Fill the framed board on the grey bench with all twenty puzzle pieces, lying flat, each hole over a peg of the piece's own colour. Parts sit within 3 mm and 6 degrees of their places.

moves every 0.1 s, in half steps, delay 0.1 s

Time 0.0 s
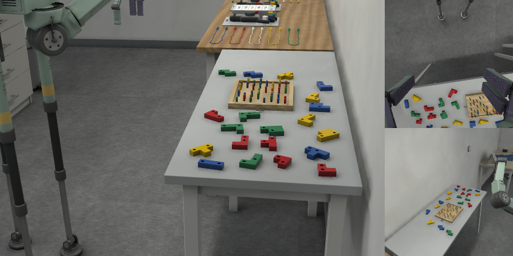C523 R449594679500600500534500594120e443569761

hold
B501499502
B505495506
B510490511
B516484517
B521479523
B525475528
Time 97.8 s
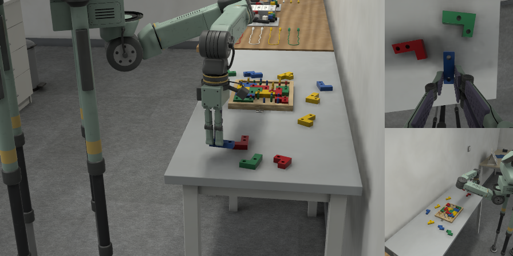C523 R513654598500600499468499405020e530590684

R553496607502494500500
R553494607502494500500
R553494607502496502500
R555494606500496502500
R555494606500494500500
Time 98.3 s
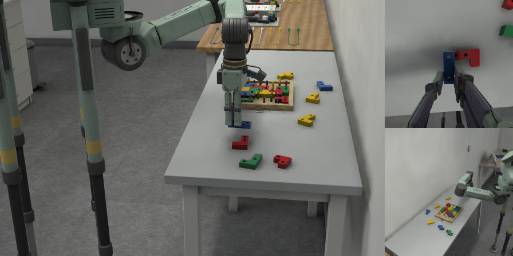C523 R527653626500600500473500404020e523591714

R552492605502494498500e449516584
R552490603502494500500
R552490605502494500500
R555490608502494500500
R553494607502494500500
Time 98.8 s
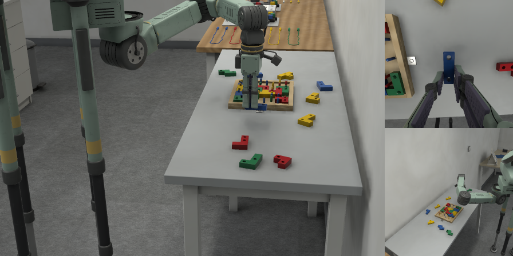C523 R540651652500600500478499402020e509595737

R554498604500494500500
R549504595
R543508586502496500500
R530510560
R521508537502498498500
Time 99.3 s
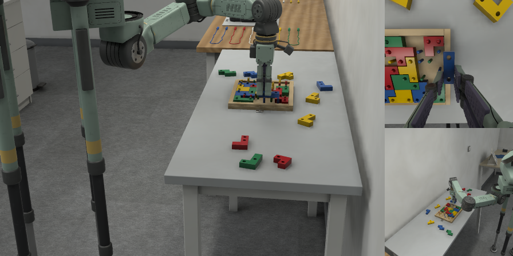C523 R553651680499600500483500402020e497598748

R509504517
R503502504
hold
hold
R500500500
R500504500500500502500
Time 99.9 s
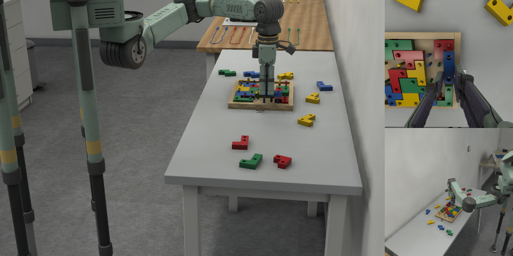C523 R555652683500600500483500401020e495599750

R500508500
R500512500
R500510500
R500510500
R500510500
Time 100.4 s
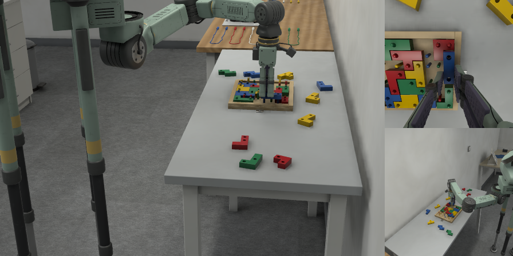C523 R555654683499600500483500401020e495600750

R500510500498500500500
R500510500
R500512500
R500512500
R500510500
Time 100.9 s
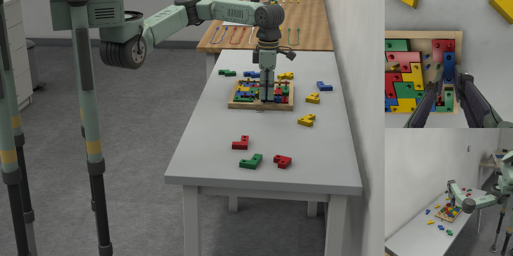C523 R555657683499600499483499401020e495602750

R500510500
hold
R500504500500500500510
R500502500500500500504
hold
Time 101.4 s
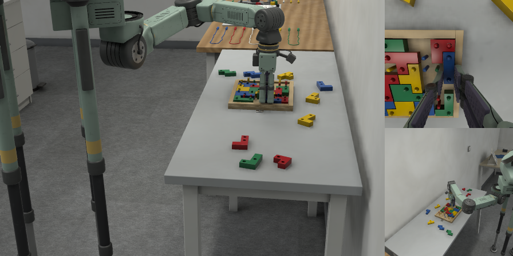C523 R555659683499600499483499401021e495603750

hold
hold
hold
R500478500
R500460498
R496460487
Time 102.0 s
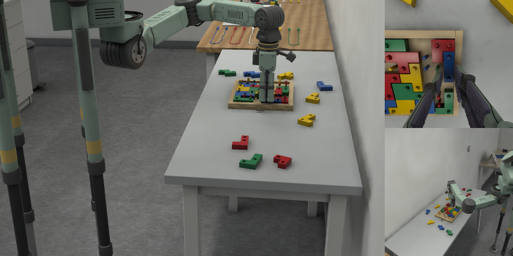C523 R555656683499600499483499401024e495602750

R493476471500502500540e516494487
R489486445500504500540
R484490420500504500540
R478492396502506500540
R477498388500508500540
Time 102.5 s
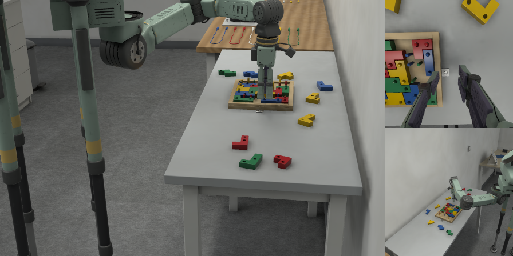C523 R552651669500600500480500402042e501599745

R477500386500508500533
R476500384500508500500
R476500380500508500500
R476500382498508500500
R476500382498508500500
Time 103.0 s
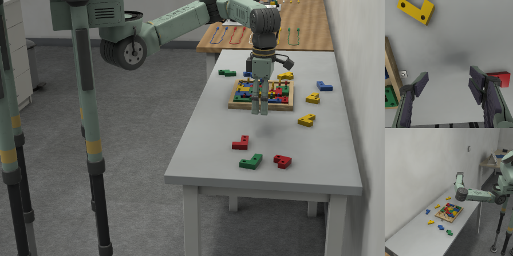C523 R546651638500600501473501404079e517594726

R476500384498508500500e547500405
R476500382498508498500e542502400
R476500384500508498500
R476500382500508498500
R477504386498508500500
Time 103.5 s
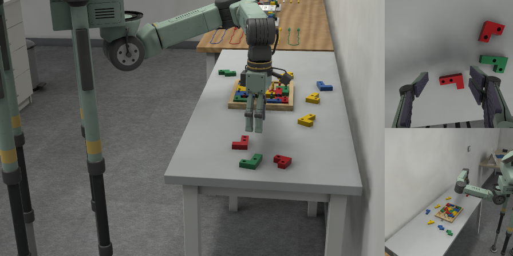C523 R540651607500600501466501406079e529593699

R478510396498508500500
R481514410498506498500
R486512431498504498500
R493510459
R497506482498502500500
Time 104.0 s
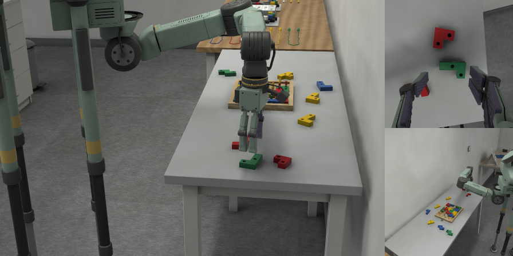C523 R535653585500600501461500408079e532594675

R499502496
hold
hold
R500518502
R500536502
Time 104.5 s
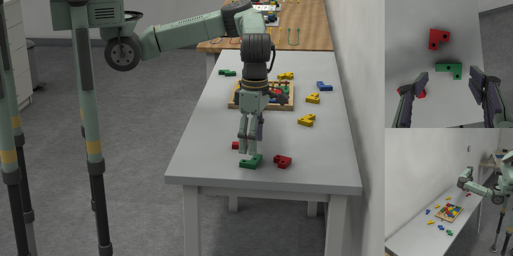C523 R535654582500600500460500408079e532594673

R500542502502500500500
R500534500
R500522500
R500512500
hold
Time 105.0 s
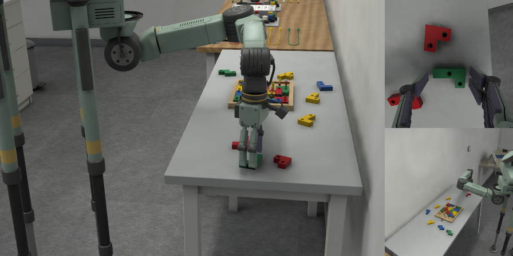C523 R535662583500600501460501408079e533598673

hold
R500500500500500500479
hold
hold
hold
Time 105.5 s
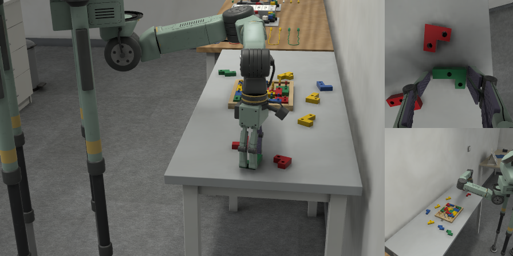C523 R535663583500600501460501408069e533598673

hold
hold
R500496500
R500480500
R500466500
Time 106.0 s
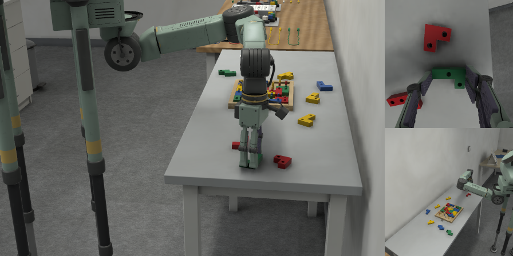C523 R535662583500600501460501408064e533598673

R500472500
hold
hold
hold
R500494514500496500500
R503488530500490500500
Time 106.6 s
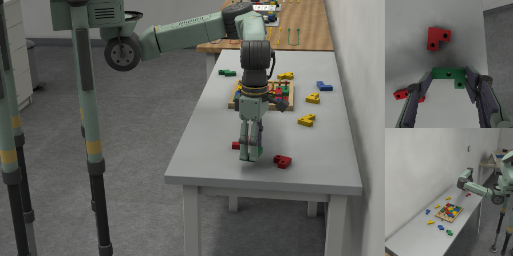C523 R535658583500600501460501408064e532596673

R508486559498478500500
R511490585500468500500e494494586
R512492607500462500500
R512494616500458502500
R513494624500456502500
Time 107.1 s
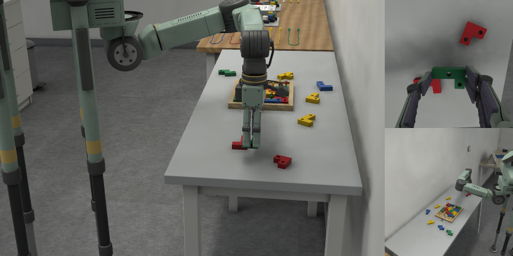C523 R536655600501600500481500402064e531593690

R513494624502456502500
R513492626502456502500
R513492624502456502500
R515492621502456502500e440496598
R515490621502456500500
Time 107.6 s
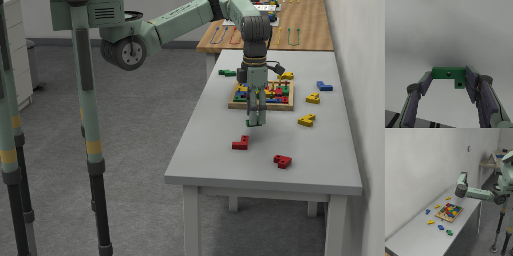C523 R539653629500600499517499402064e519590721

R513488624500456500500
R513488624500456500500
R513492622502456502500
R515496621502456502500
R515498623502456500500e422506556
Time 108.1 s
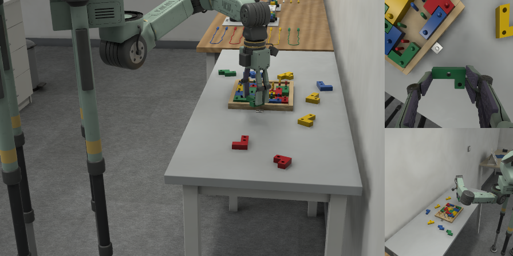C523 R543650665500600499558499419064e498589744

R513500626500456500500
R513500624500456500500
R515500621502456500500
R515502621502454500500
R513502622502456500500
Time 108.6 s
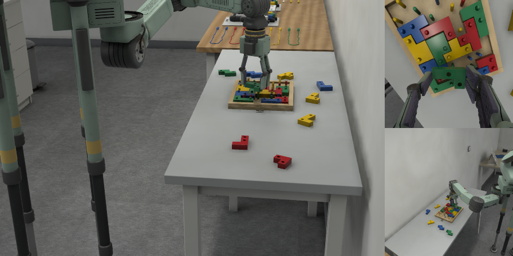C523 R547650697500600499586500448064e478590756

R513506611502460500500
R511510600502464500500
R508510570500476500500
R505508544500484500500
R503504518
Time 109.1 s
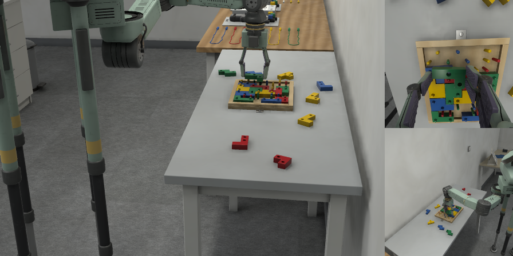C523 R550652725500600499598500480064e466591761

hold
hold
hold
R500502500e502508502
R500506500500500502500
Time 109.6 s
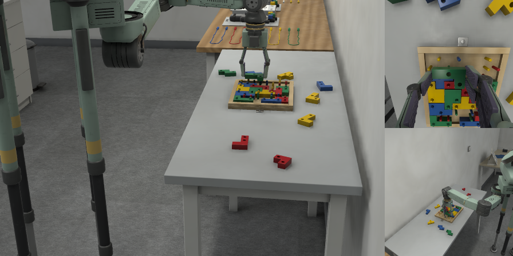C523 R550652727500600500599500483064e466591761

R500510500
R500510500
R500510500
R500510500
R500508500
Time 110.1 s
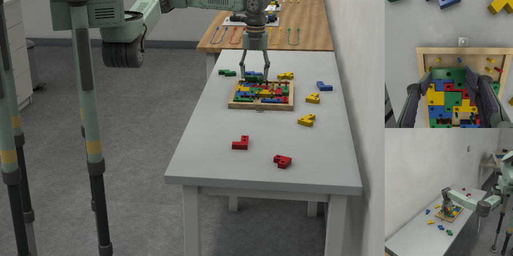C523 R550654727499600500599501483064e467593761

R500506500
R500504500500500500510
R500502500500500500504
hold
hold
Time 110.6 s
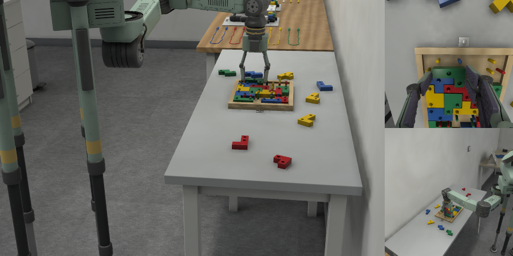C523 R550656727499600500599501483067e467594761

hold
hold
hold
R500478500
R502460502
R508468509500494500500
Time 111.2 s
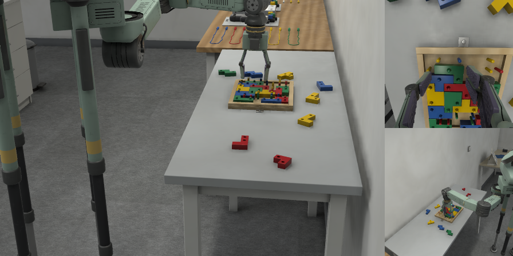C523 R550653727499600500599501483068e467593761

R519488519500486500511
R537500536500472500500
R553500552500458500500
R566500568500446500500
R574502575502442500500
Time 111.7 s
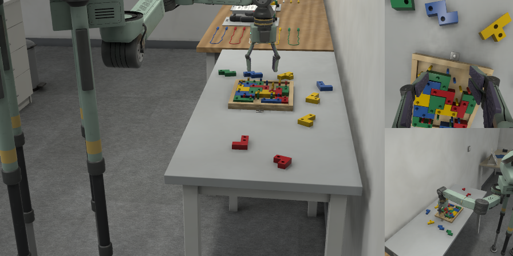C523 R559650736499600499600501508079e471591759

R576502576502442498500
R578504576502440498500
R573510571502444498500
R563514562502452498500
R544514545502464498500
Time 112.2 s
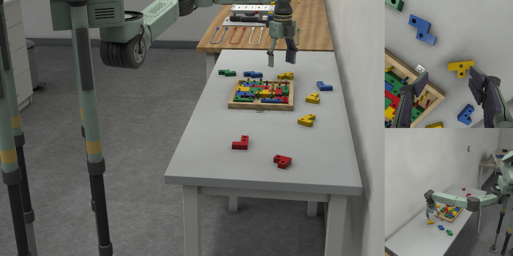C523 R578652755499600499583501556079e487593753

R529510529504476497500
R513506514
R505502503
R500500502500500500500
R500500500
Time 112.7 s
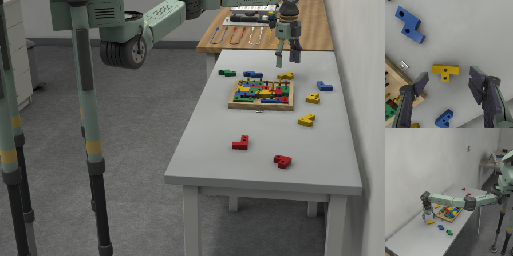C523 R583654761500600500574500567079e494596750

hold
R500502498
R495512495500506500500
R490524490500512498500
R492538491500510498500
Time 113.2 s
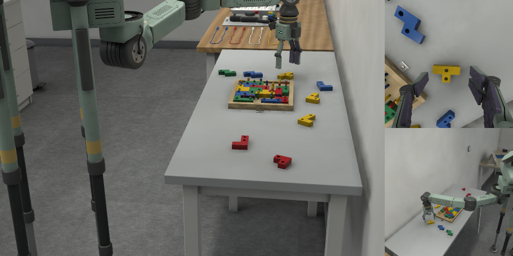C523 R583655760500600500576500565079e493596750

R495542497
R500532500
R500516500
R500504500
hold
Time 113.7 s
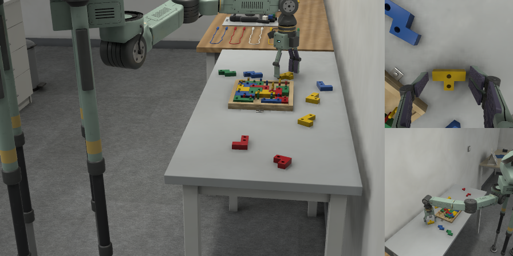C523 R582663759501600500578500563079e492600752

R500500502500500500479
hold
hold
hold
hold
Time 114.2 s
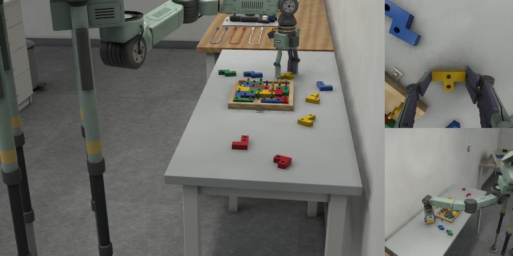C523 R582663759501600500578500563068e492600752

hold
R500490500
R500472500
R500466500
hold
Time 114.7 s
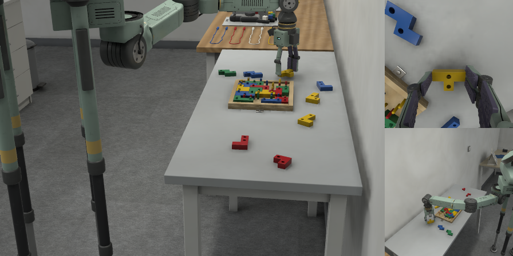C523 R582659759501600500578499563064e491598752

R500496498
hold
hold
R496492487500512500500
R490482467500528500500
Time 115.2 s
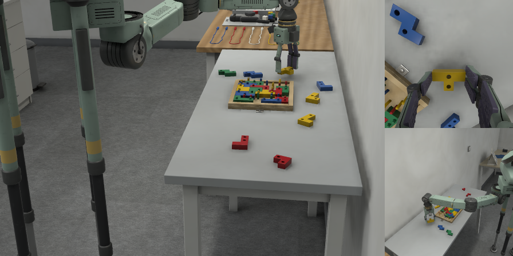C523 R582658759501600500578500562064e491597751

R481468436500554500500
R473462411500574502500e477484508
R466478398500584502500
R469498402500580502500
R477508425498564502500
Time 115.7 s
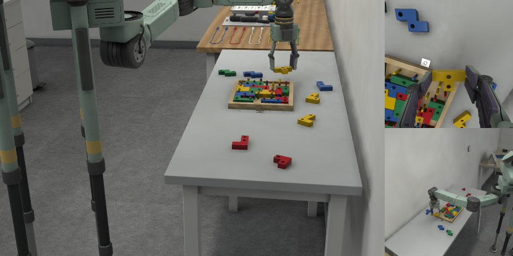C523 R576651739500600501600499509064e487594753

R486508454498540500500
R492506479498518500500
hold
hold
hold
R502502500
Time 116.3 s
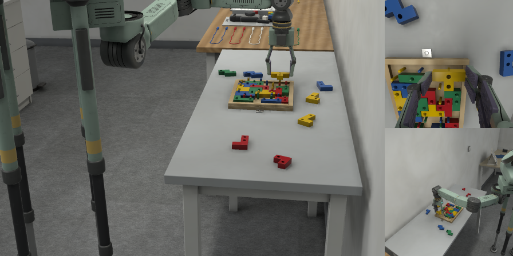C523 R573652730500600500599500483064e486594754

R500504500
R500506500
R500506500
R500508500
R500510500500502500500
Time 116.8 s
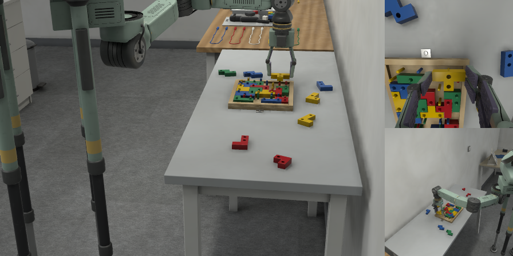C523 R573654730500600500599500484064e486595754

R500510500
R500510500
R500510500
R500510500
R500510500
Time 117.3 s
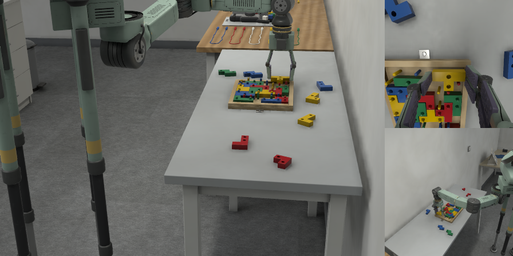C523 R573656730500600500598500483064e486596754

R500510500
R500512500
R500510500
R500508500
R500506500
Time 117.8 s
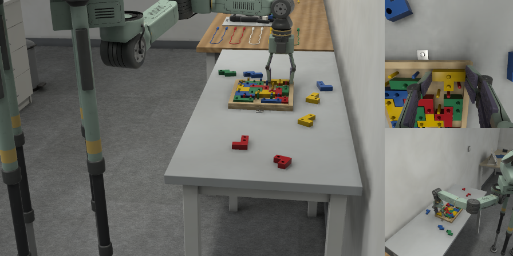C523 R573659730500600500599500483064e486597755

R500504500500500500510
R500502500500500500504
hold
hold
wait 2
R500478500
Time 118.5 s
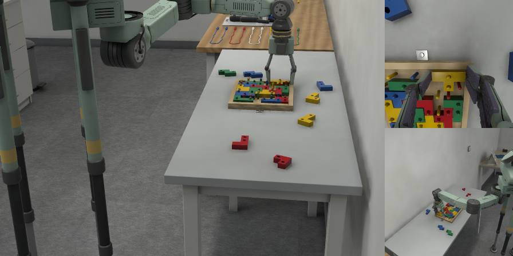C523 R573660730500600500599500483068e486598755

R498460502
R495460509500508500500
R489472520500520500489
R480482538500540500500
R469486556500556500500
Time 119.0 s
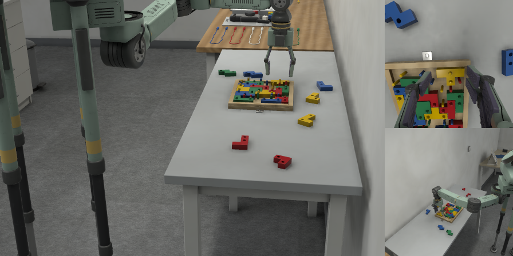C523 R572653732500600500597500476068e484594755

R461492571500570500500
R457496578500578500500
R457500578500582500500
R455504579500582500500
R460508574500576500500
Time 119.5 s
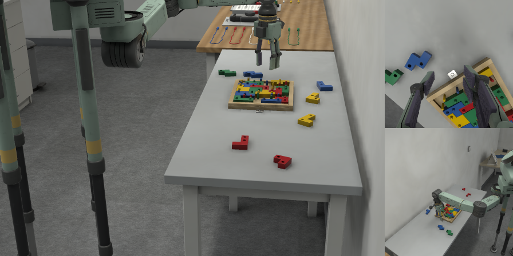C523 R562650750500600500564499423057e472597761

R465512567502568500500
R476512547502548500500
R484508527502528502500
R492504512500514502500
R497502505
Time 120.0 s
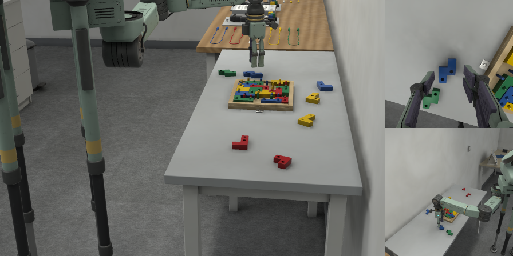C523 R554653765500600500518500402057e464601764

R500500500500500500500
hold
hold
hold
R500518500
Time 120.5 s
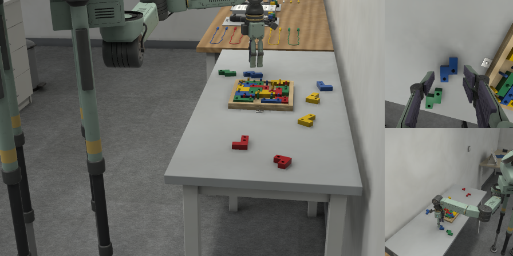C523 R553653765500600500516500401057e463601764

R500536500
R500542502500498500500
R500536502
R500524500
R500512498
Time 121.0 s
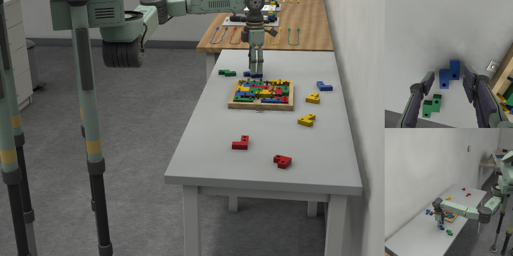C523 R553661765500600500517500401057e463604764

hold
R500502500
hold
R500500500500500500479
hold
hold
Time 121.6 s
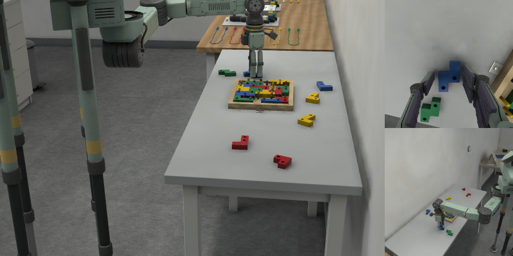C523 R553662765500600500517500401056e463605764

hold
hold
hold
R500490500
R500470500
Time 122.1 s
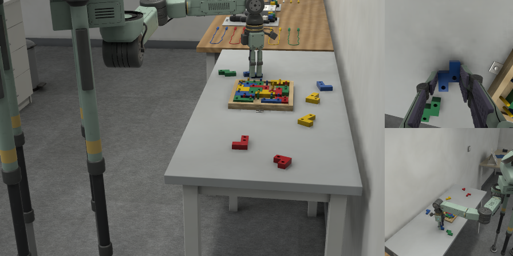C523 R553662765500600500517500401042e463605764

R500466500
R500480500
hold
hold
R500500500
R502498498
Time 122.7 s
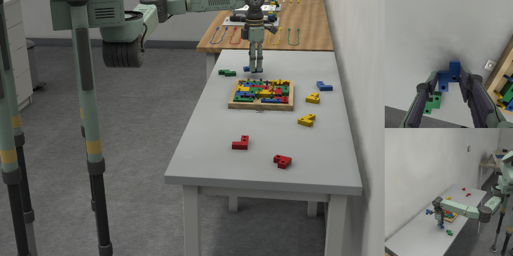C523 R553657765500600500517500401042e463602764

R504494489500504500500
R506484475500508500500
R511470447500514500500
R519460424500520500500e527488491
R524470405500526500500e534488488
